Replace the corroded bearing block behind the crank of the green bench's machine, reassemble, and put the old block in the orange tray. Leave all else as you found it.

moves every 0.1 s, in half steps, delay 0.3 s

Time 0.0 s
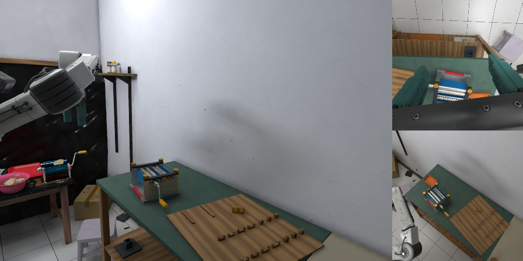C511 R382544481500600500419500558094e410508406

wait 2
R500500506503504501500
R501498515507508502500
R501498523511514502500
R503496533516522503500e496494495
R506494542519528506500e496494493
R507492551524532509500e497496492
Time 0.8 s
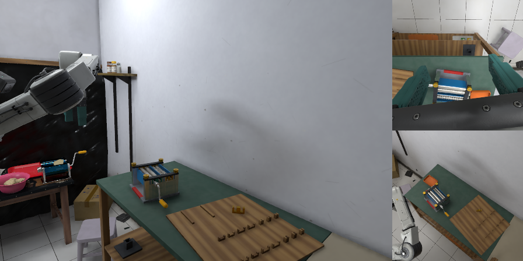C511 R382544484499600505422496563094e411509406

R509488558529536509500e497498492
R514482565532540512500e497496492
R518474572535546515500e497496491
R524466576541550520500e496496489
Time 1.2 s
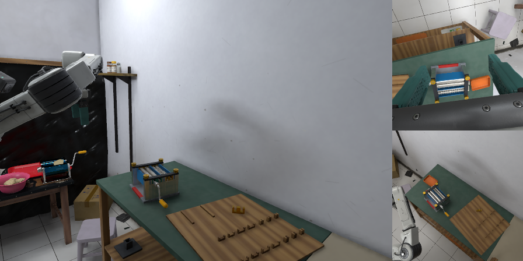C511 R384542494496597522439480577094e410507405

R527458579544550523500e496498489
R534448581545552527500e496496489
R541438581549552532500e496496489
R547428575552552535500e495496487
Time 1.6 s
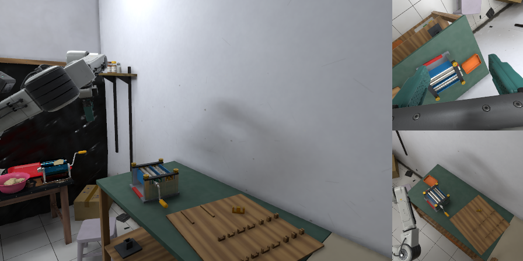C511 R389535510496587550473451583094e409506403

R553418568555550538500e495498485
R555408561557546542500e494496487
R560398551560542545500e494494487
R560392541562538546500e494494487
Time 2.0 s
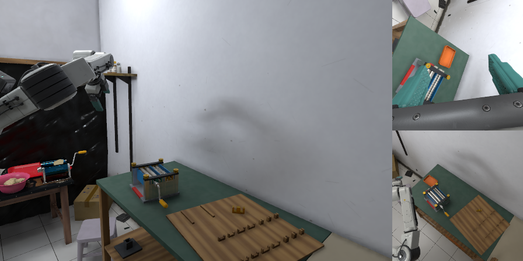C511 R398521527501563578518423561094e408505401

R562388527563532548500e494496487
R560384515563524548500e494496487
R559382501564518546500e494494487
R553384488566512543500e494492487
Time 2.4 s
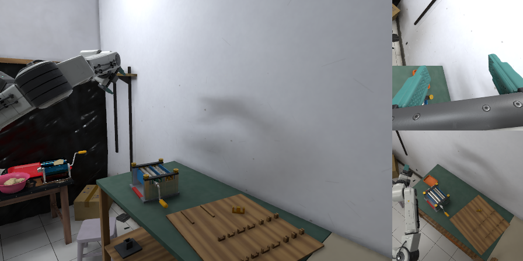C511 R411499536510526596558420515094e407504399

R548388475563506542500e492492488
R543392466562500538500e492492490
R538398457558496533500e492494490
R531406454556490527500e493492492
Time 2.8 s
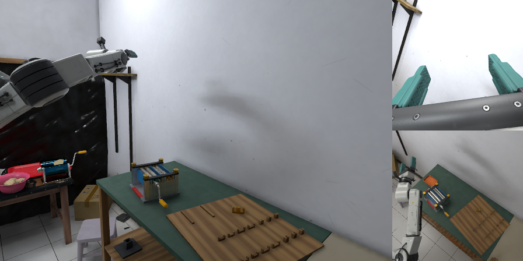C511 R422474534518485597581445477094e405503397

R524414447553488524500e493492492
R518426447548484522500e493494492
R513434447542484517500e496496493
R510444450538484512500e496496495
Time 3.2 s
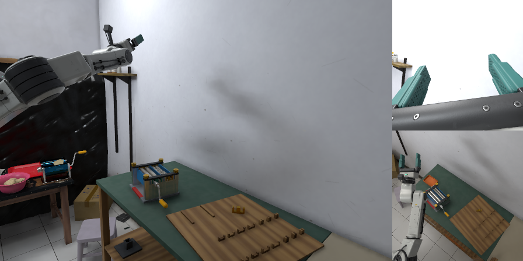C511 R429454525519452585591477466094e404501395

R507452453533484510500e497498497
R504462456528484507500e499500496
R500468462523486505500e499498496
R498476471518490502500e499498498
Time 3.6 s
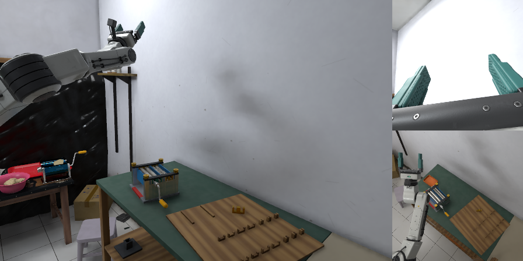C511 R432442514516432571596496474094e403500394

R500484481513492502500
R500490487509496501500e501500502
R500496494504498501500
hold
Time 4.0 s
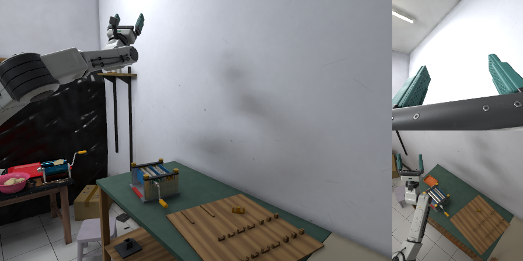C511 R432437507512423562598501482094e403501393

hold
hold
hold
R498498501
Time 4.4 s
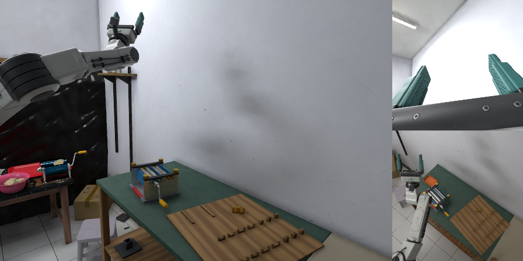C511 R432436506512422561599502483094e403500393

R494494502500498500500
R487490505504492501500
R480484505508488504500
R473476507510484505500
R464468506512480504500
R458466508515474506500e519518531
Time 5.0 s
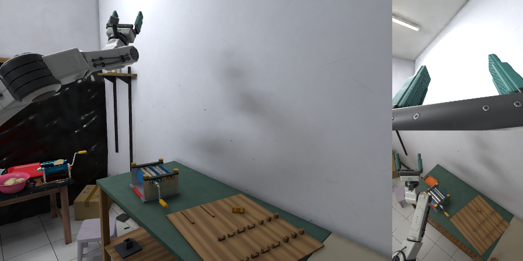C511 R429435507510420559599503488094e404501395

R453460504517470507500e521522537
R450456502520466508500e521522543
R448452497522462509500e521522550
R449452492525458511500e521524556
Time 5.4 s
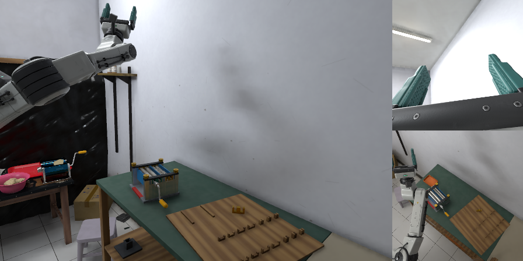C511 R421427509503414552599508507094e407504401

R449450486527456512500e522526562
R451448481528452514500e519528567
R457450474531448515500e517532574
R466454467531444517500e513534580
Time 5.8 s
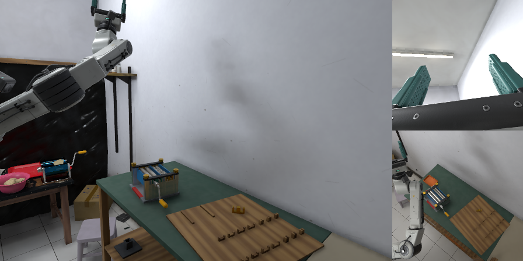C511 R410417507497407536592512538094e411509412

R477460464532442519500e510536583
R489466462534440518500e504538592
R502474461536438519500e498540594
R517484464537438521500e492542598
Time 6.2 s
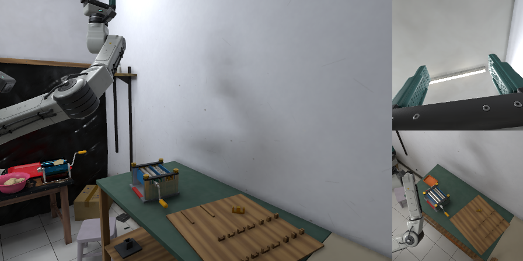C511 R402407501500401513567509574094e414516429

R532494470538438523500e484544601
R543508479538436523500e476546603
R556522489538436525500e467550607
R566538502539438527500e459550603
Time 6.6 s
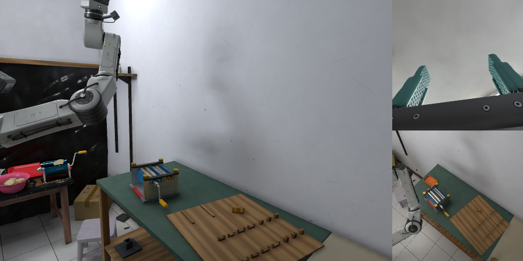C511 R406403493515402489526493596094e413525449

R574554519540440529500e452548599
R577568533540440531500e444550595
R575582552538442531500e436552592
R572600568537446534500e427558589
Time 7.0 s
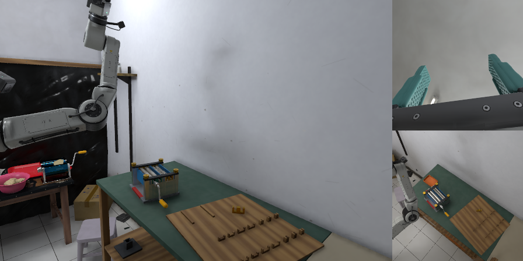C511 R420411493542413475485466593094e404535471

R567614585535450534500e419554585
R555626597536452536500e412556577
R542638610534456537500e411554567
R525648616530460538500e404554560
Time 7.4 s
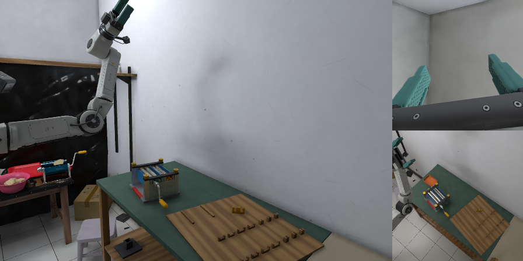C511 R435431507571433477463437568094e389547490

R512656621528464537500e404552552
R496662622526468538500e402552542
R480666621521472537500e404550533
R464668616519474536500e405550526
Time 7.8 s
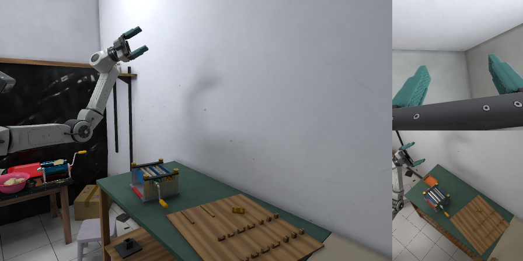C511 R442463532591460490466414539094e370559503

R452666607517478537500e407548517
R442664601514480535500e407542513
R434660590513484531500e410544503
R427656578510486528500e420542500
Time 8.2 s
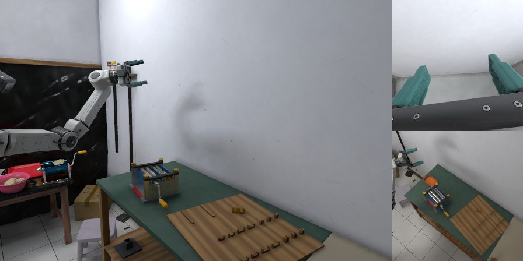C511 R435499557599486505485403521094e349570508

R424648567507488527500e426540494
R422638556505492526500e431534490
R423630546504494524500e437532488
R426620536503494520500e442532486
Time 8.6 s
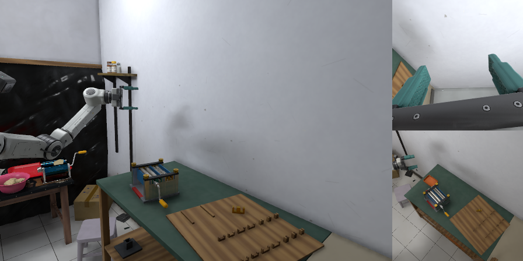C511 R420533575599507515505401513094e332580508

R431608528502494518500e448528484
R436596522501496516500e454524484
R442584516501498515500e461520486
R451572511499498511500e468518486
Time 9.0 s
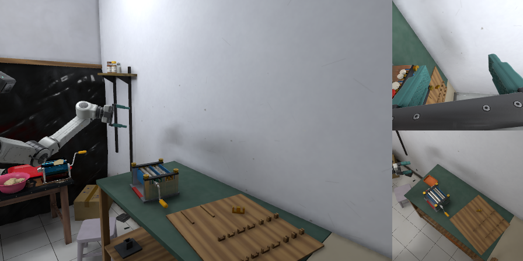C511 R404559583596521520519403511094e319587505

R458558506499498509500e475514488
R465548504500500506500e480512490
R475536502500500506500
R484520501
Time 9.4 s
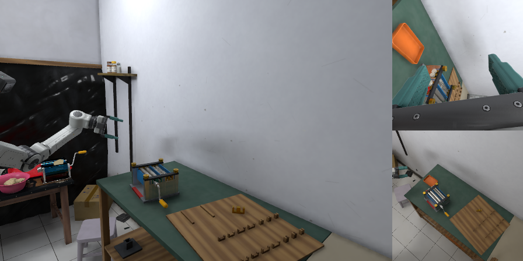C511 R392575586593529522527404512094e312591502

R493508498
hold
R500500500
hold
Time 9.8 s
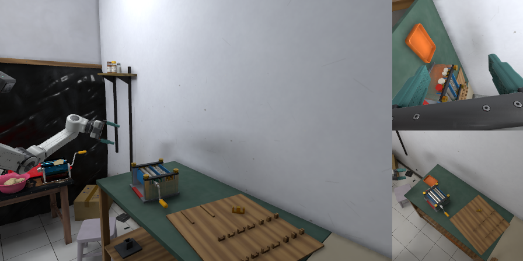C511 R389580586592532522530405511094e310592500

hold
R481500488498506511500
R457504473496512525500
R428506457494518538500
R412510446494522549500e437446509
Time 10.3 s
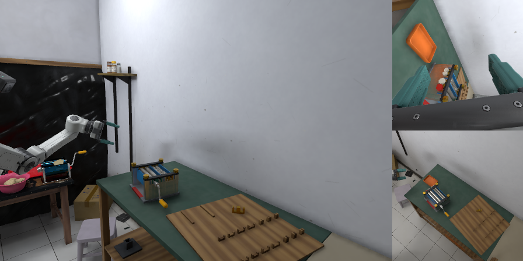C511 R387581585592535520533406512094e309591501

R401510439495526554500e435438508
R396512437497528558500e440438504
R396510437499528559500e445440500
R394508439501526559500e439436494
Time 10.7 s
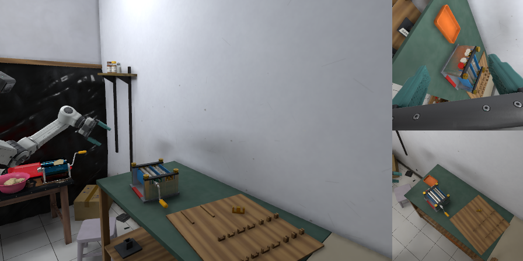C511 R370583574577563506563422508094e297582502

R394508439505526558500e428424487
R393510440508526559500e420414477
R394510437509526558500e426426470
R399510440510526554500e446458472
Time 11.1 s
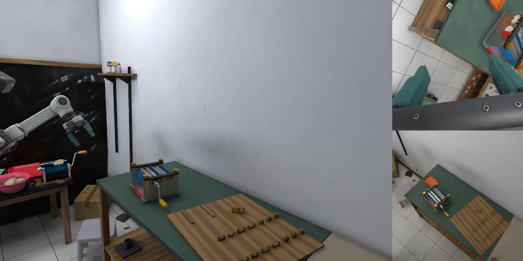C511 R348585561544589496589455492094e283568500

R418508452509522544500e464488476
R442504467507514532500
R471502483504508518500
R489498493
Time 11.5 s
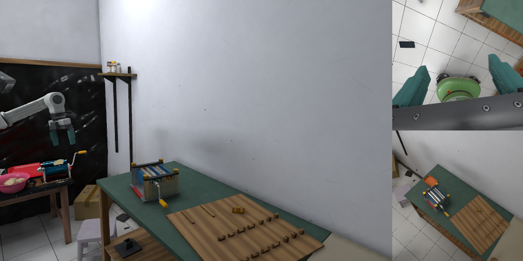C511 R327587549507600498596492474094e270559494

hold
hold
hold
B503498499
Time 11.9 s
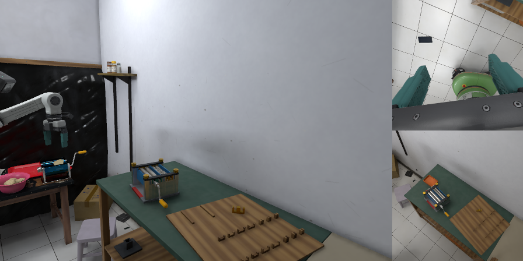C511 R323587547500600500596500471094e268558493

B507494498
B512490497
B517487496
B521483494
B525479493
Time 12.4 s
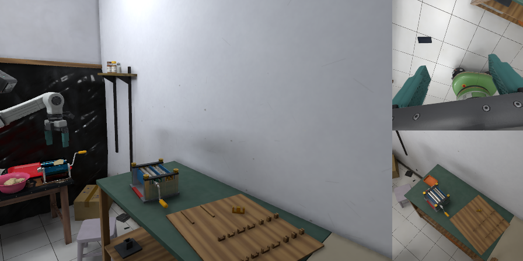C511 R327587548500600500596500471094e273558494

B529476492
B532474491
B535472490
R500500500 B537469489
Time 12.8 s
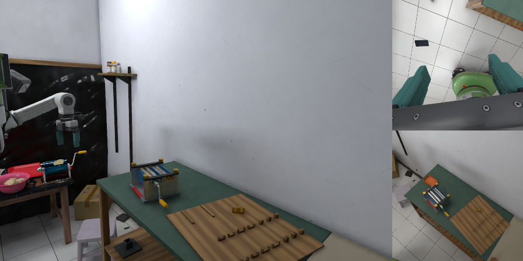C511 R343587550500600500595500469094e290558498

B539468489
B540467489
B541466489
B541466489
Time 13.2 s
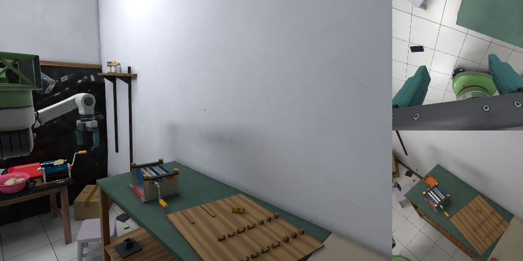C511 R369588553500600500594500466094e315558503

B540467489
B538469489
B537470489
B535472490
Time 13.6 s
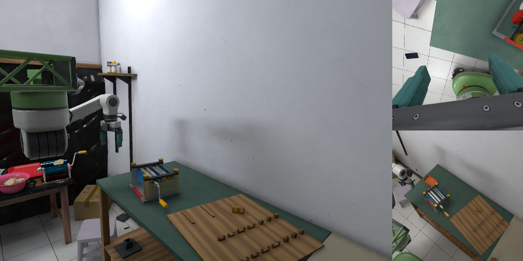C511 R398588556500600500593500463094e343558507

B531475492
B527478493
B524480493
B520483494
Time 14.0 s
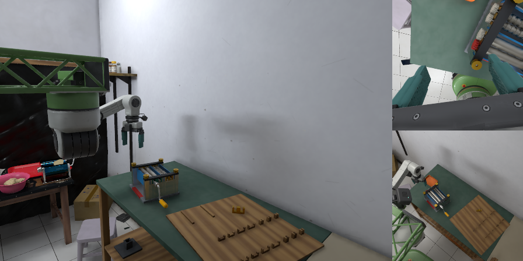C511 R425588557499600500591500460094e366558510

B515488496
B510492497
B506496498
hold
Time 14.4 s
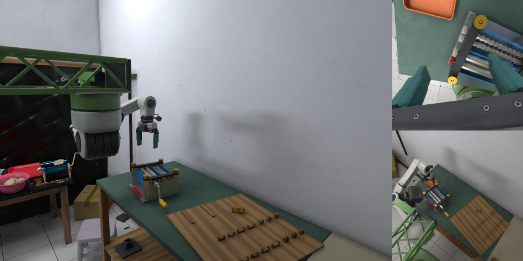C511 R441588558499600500591500458094e380558512

hold
hold
hold
R486506490500500500460
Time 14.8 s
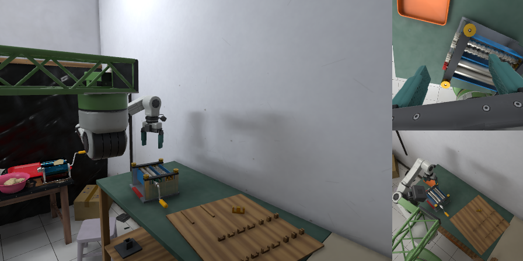C511 R444588558499600500591500458094e382558512

R471516478500502500460e468502479
R452528466500502500460e438484460
R438534456500502500500e420466445
R429540448499502498460e416462434
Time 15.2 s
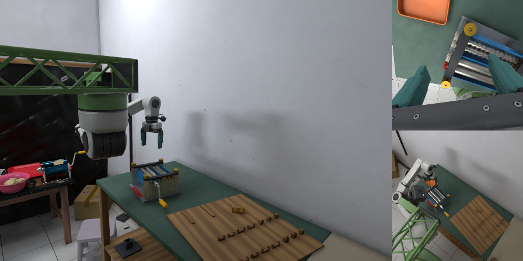C511 R442589556500600500590500457094e379558510

R432540449499504498460e423474431
R447534463500502500463e448496448
R467528478e469512466
R485516488
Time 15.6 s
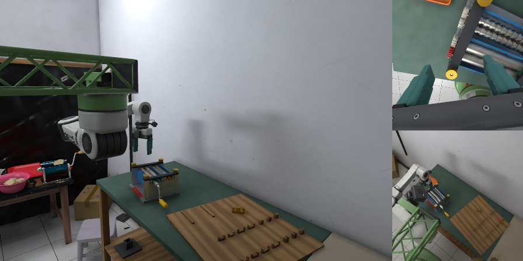C511 R429596547500600500590500456070e362552497

hold
R500500500
hold
R500502500
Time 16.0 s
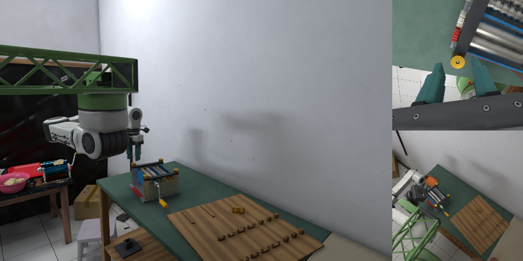C511 R423601542500600500589500455038e359553492

R500512500
R500522500499502498500
R500526500
R500526500
R502522499
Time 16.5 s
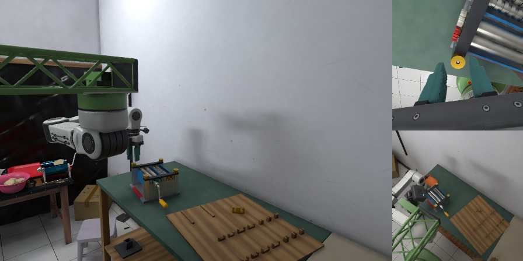C511 R423603543500600500589500455038e359555492

R500518500
R499510498
R499504498
hold
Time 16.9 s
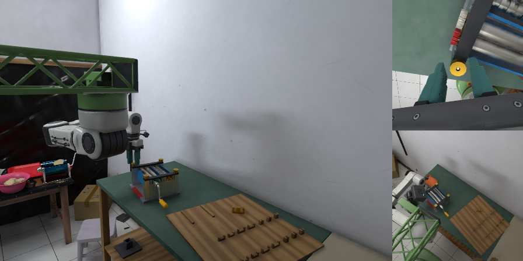C511 R423609543500600500589500454038e359558492

R500500500500498500462
R500498500
R500498500500500500500
hold
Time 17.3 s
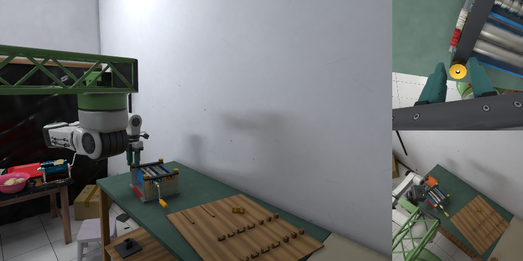C511 R423610542500600500589500454038e359559491

hold
hold
hold
hold
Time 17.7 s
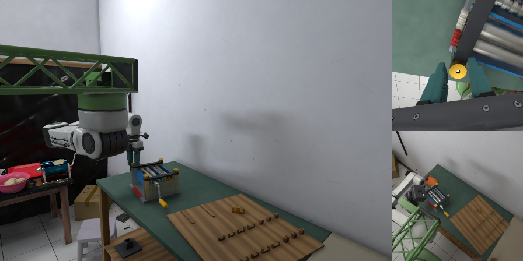C511 R423610542500600500589499455026e359559491

R500500500500492500500
R500500500500456500500e500500500
R500500500500414500500
R500500500500394500500
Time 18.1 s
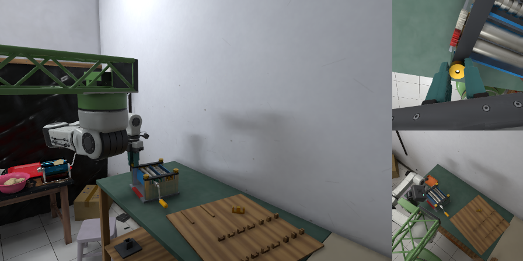C511 R423610542500600500589499455024e359559491

R500500500500390500500e502512499
R498500501500390500500
R498500501500390500500
R498500501500390500500e502512499
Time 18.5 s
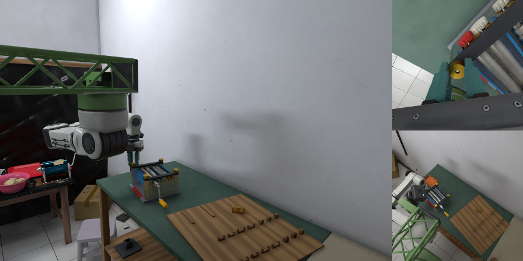C511 R423609542501600500599499515024e359561491

R500498500500390500500
R500498500498390501500e499486503
R498498501498390501500e497474503
R498498501500390500500
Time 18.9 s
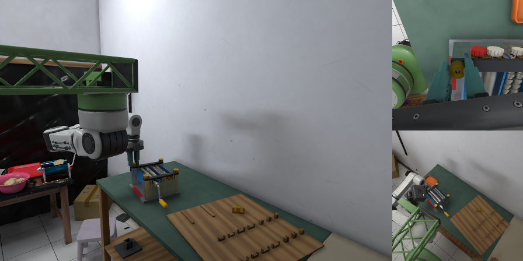C511 R423609542500600501558499582024e359563491

R498498501500390500500
R498498501500390500500e502510499
R500498500500390500500e500500500
R500498500500388500500e499480503
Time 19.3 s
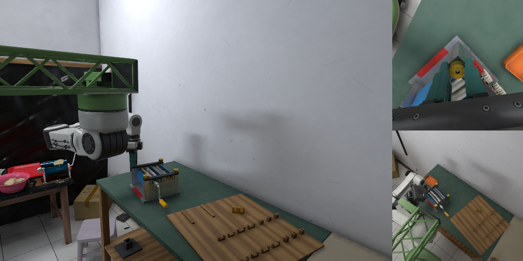C511 R423609542500600500481500598024e359562491

R500498500498388501500
R498498501498390501500e501498502
R498498501500390500500
R498498501500390500500
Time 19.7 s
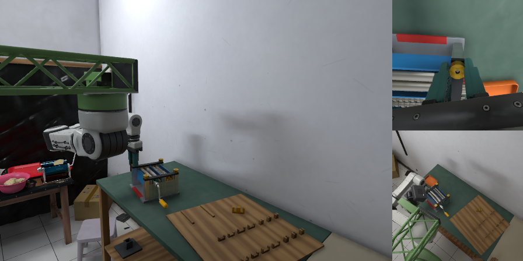C511 R423609542500600500415500553024e359561492

R500498500500390500500e501490502
R500498500500390500500e496476501
R500498500498390501500
R498498501498390501500e503506501
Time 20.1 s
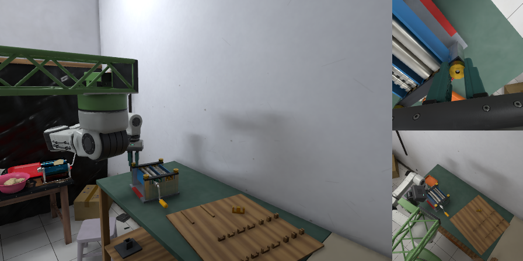C511 R423609542500600500403500475023e359562492

R498498501500390500500
R500498500500390500500e502510499
R500498500500390500500
R500498500500390500500e502512499
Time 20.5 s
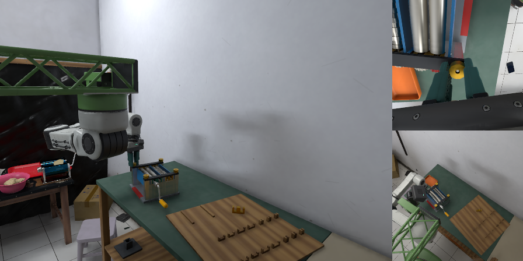C511 R423609542500600500451500413023e359562492

R500498500500398500510
R500498500500434500508
hold
hold
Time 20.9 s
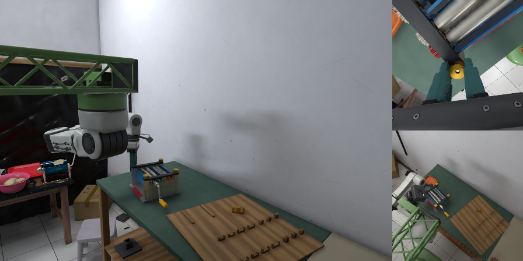C511 R423609542500600500529500404023e360565491

hold
hold
R500500500500508500500
R500500500500544500500e498490501
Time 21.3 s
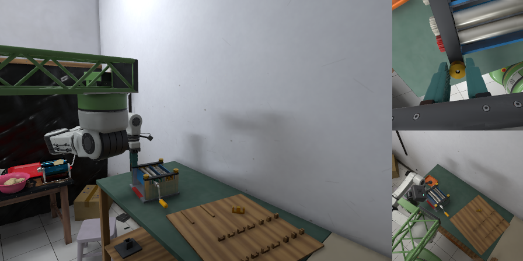C511 R423609543500600500547500412031e360566491

R499500498500582500500
R499500498500602500500e499482503
R500500500500606500500
R500498500500606500500
